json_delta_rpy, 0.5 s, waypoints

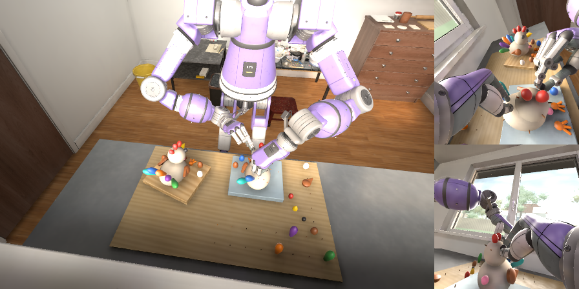R 342 34 143, 64 64 -41, 55 -1 84, 1, tips 15 35 124, 16 59 126, 6 44 66, -10 41 59. L 425 68 124, -12 0 -99, -49 87 6, 0, tips 15 -36 124, 16 -58 126, 6 -44 74, -10 -40 66. Base. Camera 911 -11 728, -69 -10 -72, -14 99 0

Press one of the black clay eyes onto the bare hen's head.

{"right": {"position": {"x": 1.2, "y": 1.2, "z": 0.0}, "grip": 0.05, "thumb": {"thumb_x": -0.2, "thumb_y": -3.0, "thumb_z": 0.5}, "index": {"index_x": 0.0, "index_y": 3.0, "index_z": 0.4}, "middle": {"middle_x": 0.0, "middle_y": -0.4, "middle_z": 0.3}, "ring": {"ring_x": 0.0, "ring_y": -0.7, "ring_z": -0.1}}, "left": {"position": {"x": 0.1, "y": 0.0, "z": 0.1}, "thumb": {"thumb_x": 0.1, "thumb_y": 0.2, "thumb_z": 0.5}, "index": {"index_x": -0.1, "index_y": -0.2, "index_z": 0.1}, "middle": {"middle_x": 0.0, "middle_y": -0.1, "middle_z": -0.1}, "ring": {"ring_x": 0.0, "ring_y": 0.0, "ring_z": 0.1}}}
